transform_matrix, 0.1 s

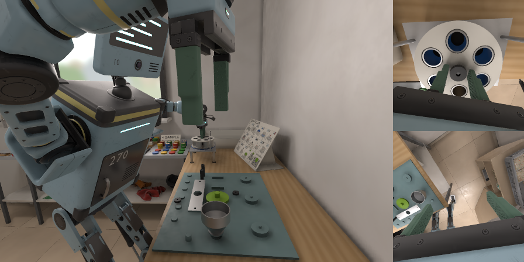R 569 -348 493, 0 0 -100, 0 -100 0, 110. L 161 750 167, 0 0 -100, 2 -100 0, 39. Base. Camera 645 -591 517, -36 91 -21, 93 36 -4
right matrix: 1.000 0.000 0.004 0.569 0.000 -1.000 -0.001 -0.348 0.004 0.001 -1.000 0.493; gripper: 0.110
left matrix: 1.000 0.020 0.002 0.161 0.020 -1.000 0.000 0.750 0.002 0.000 -1.000 0.167; gripper: 0.039
base: 0.000 0.000 0.000

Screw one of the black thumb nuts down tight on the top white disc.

right matrix: 1.000 0.000 0.004 0.569 0.000 -1.000 -0.001 -0.348 0.004 0.001 -1.000 0.494
left matrix: 1.000 0.021 0.002 0.161 0.021 -1.000 0.000 0.750 0.002 0.000 -1.000 0.167; gripper: 0.020
